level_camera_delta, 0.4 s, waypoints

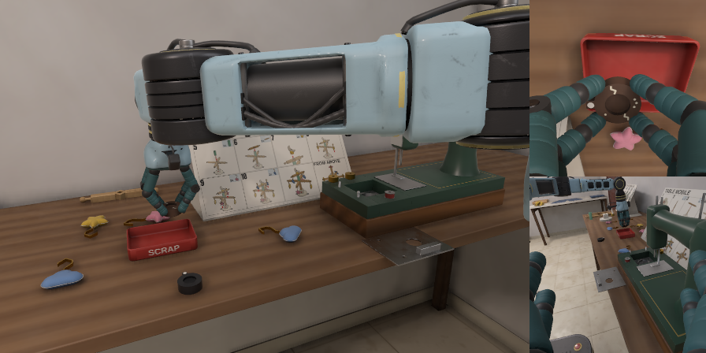R 630 105 782, -99 7 -14, -13 9 99, 112, tips 19 -66 131, 19 66 131, -19 66 131, -19 -66 131. L -190 282 695, -5 100 5, -93 -2 -37, 19, tips 19 17 131, 19 -18 130, -19 -18 130, -19 18 131. Camera 370, -1 31 95, 100 2 0

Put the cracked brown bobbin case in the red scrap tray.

R500500500500500500500 L482512491494491495485t500495499i500507497m500507498r500492498
